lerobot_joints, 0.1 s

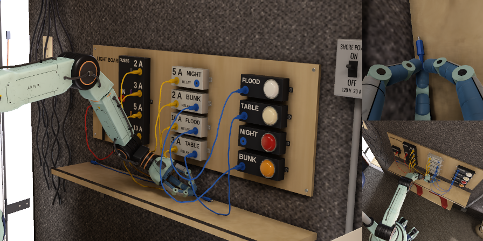R joints -21 65 71 89 -56 138, 673 66 30, 59 -63 -50, -34 37 -86, 4, tips 0 -10 146, 8 5 146, -9 5 146. Torso joints 246. Base. Camera -320 -1475 583, 52 84 -18, 85 -52 2
{"j1.pos": -21.1, "j2.pos": 65.2, "j3.pos": 71.1, "j4.pos": 89.3, "j5.pos": -55.7, "j6.pos": 138.4, "grip.pos": 2, "thumb_x.pos": 0.0, "thumb_y.pos": -9.8, "thumb_z.pos": 146.2, "index_x.pos": 8.0, "index_y.pos": 5.1, "index_z.pos": 146.0, "middle_x.pos": -8.7, "middle_y.pos": 4.9, "middle_z.pos": 145.7, "t1.pos": 245.7, "forward.pos": 0.0, "left.pos": 0.0, "turn_left.pos": 0.0}

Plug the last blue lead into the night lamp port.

{"j1.pos": -21.1, "j2.pos": 65.2, "j3.pos": 70.9, "j4.pos": 89.6, "j5.pos": -55.7, "j6.pos": 138.1, "grip.pos": 10, "thumb_x.pos": 0.0, "thumb_y.pos": -14.9, "thumb_z.pos": 146.8, "index_x.pos": 13.4, "index_y.pos": 7.3, "index_z.pos": 147.1, "middle_x.pos": -12.3, "middle_y.pos": 6.9, "middle_z.pos": 146.2, "t1.pos": 245.7, "forward.pos": 0.0, "left.pos": 0.0, "turn_left.pos": 0.0}
